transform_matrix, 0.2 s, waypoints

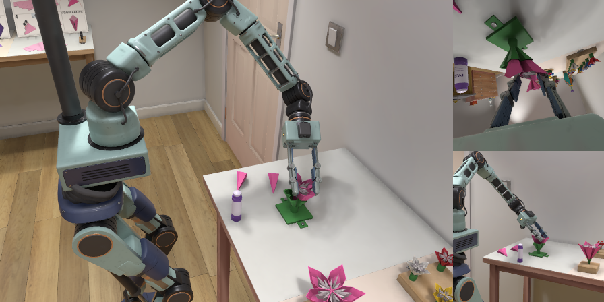R 479 -263 105, -26 -79 -55, 95 -30 -1, 41. Base. Camera 38 -887 725, 27 78 -57, 95 -32 1
matrix: 0.161 0.953 -0.258 0.479 0.529 -0.304 -0.793 -0.263 -0.833 -0.009 -0.553 0.105; gripper: 0.041
base: 0.000 0.000 0.000

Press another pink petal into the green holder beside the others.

matrix: 0.158 0.953 -0.258 0.479 0.532 -0.302 -0.791 -0.263 -0.832 -0.012 -0.555 0.125
base: 0.000 0.000 0.001
